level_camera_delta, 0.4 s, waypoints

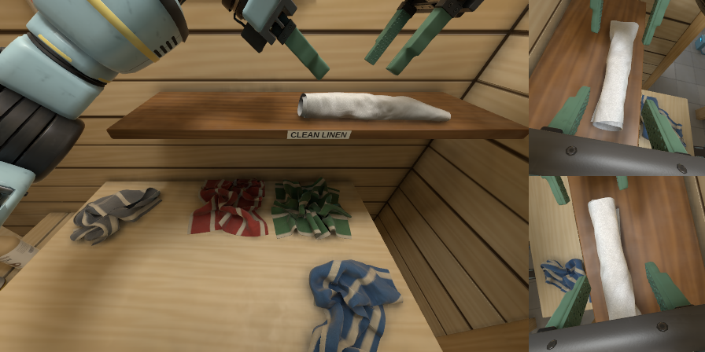R 198 51 344, -43 90 0, 0 0 100, 68. L 81 56 336, 77 64 0, -1 0 -100, 64. Base. Head 0 42. Camera 1263, 0 67 74, 100 0 0

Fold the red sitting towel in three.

R492496501 L493496500500500500500 B500500500 E499500
